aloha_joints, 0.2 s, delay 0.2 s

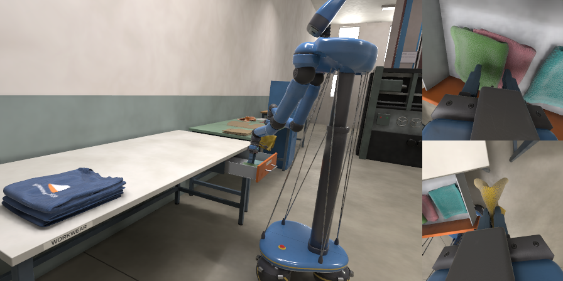R joints 37 12 102 5 -109 -36, 440 -470 897, 13 0 -99, 1 -100 0, 11. L joints -47 30 43 -11 -85 49, 430 -91 728, 0 28 -96, 0 -96 -28, 46. Torso joints 702. Base. Camera -183 1731 1266, 46 -86 -20, -87 -48 7
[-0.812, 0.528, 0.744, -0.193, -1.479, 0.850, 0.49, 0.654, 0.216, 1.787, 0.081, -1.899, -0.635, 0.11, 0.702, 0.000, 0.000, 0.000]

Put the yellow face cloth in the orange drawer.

[-0.811, 0.483, 0.906, -0.169, -1.566, 0.826, 0.49, 0.654, 0.216, 1.788, 0.081, -1.900, -0.635, 0.06, 0.702, 0.000, 0.000, 0.000]
